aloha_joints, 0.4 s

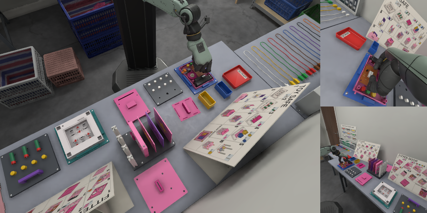R joints -45 -4 93 -12 -55 25, 419 313 43, -5 1 -100, 91 41 -4, 13, tips 22 34 129, 23 77 131, 8 53 80, -13 50 72. Torso joints 819. Base. Camera 988 53 770, -45 5 -89, 9 100 1
[-0.778, -0.078, 1.616, -0.217, -0.966, 0.440, 0.11, 0.022, 0.034, 0.129, 0.023, 0.077, 0.131, 0.008, 0.053, 0.080, -0.013, 0.050, 0.072, 0.819, 0.000, 0.000, 0.000]

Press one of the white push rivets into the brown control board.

[-0.739, -0.094, 1.708, -0.181, -1.035, 0.376, 0.10, 0.022, 0.034, 0.129, 0.023, 0.078, 0.131, 0.008, 0.053, 0.088, -0.013, 0.048, 0.080, 0.819, 0.000, 0.000, 0.000]
